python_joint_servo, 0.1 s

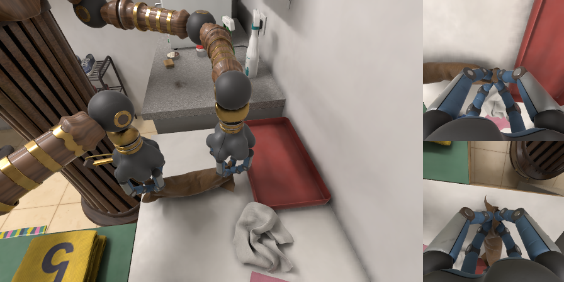R joints 59 81 -91 128 82 -95 -8, 535 -228 903, -1 0 -100, 22 98 0, 7, tips 0 -13 176, 13 0 175, 0 13 175, -10 -3 174. L joints 8 84 -87 74 83 -91 -38, 744 -96 902, 0 -1 -100, 22 98 -1, 9, tips 0 15 177, 13 0 176, -1 -14 177, -12 1 176. Torso joints 252. Base. Camera 834 -444 1419, -26 62 -74, 94 33 -5
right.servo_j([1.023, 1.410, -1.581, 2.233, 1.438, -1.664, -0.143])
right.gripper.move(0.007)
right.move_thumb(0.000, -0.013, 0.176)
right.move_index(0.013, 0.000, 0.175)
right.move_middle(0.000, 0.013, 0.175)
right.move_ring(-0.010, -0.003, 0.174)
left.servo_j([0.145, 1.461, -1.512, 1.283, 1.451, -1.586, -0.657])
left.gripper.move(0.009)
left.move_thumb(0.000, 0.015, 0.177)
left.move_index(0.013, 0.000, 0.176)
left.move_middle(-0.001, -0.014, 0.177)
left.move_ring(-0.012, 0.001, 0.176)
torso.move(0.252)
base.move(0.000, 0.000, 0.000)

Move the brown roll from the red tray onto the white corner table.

right.servo_j([1.034, 1.395, -1.591, 2.248, 1.423, -1.666, -0.061])
right.gripper.move(0.000)
right.move_thumb(0.000, -0.003, 0.170)
right.move_index(-0.004, 0.000, 0.165)
right.move_middle(0.000, -0.004, 0.165)
right.move_ring(0.004, 0.000, 0.165)
left.servo_j([0.101, 1.458, -1.513, 1.236, 1.440, -1.577, -0.739])
left.gripper.move(0.000)
left.move_thumb(0.000, 0.008, 0.174)
left.move_index(0.003, 0.000, 0.170)
left.move_middle(0.000, -0.003, 0.171)
left.move_ring(-0.003, 0.000, 0.171)
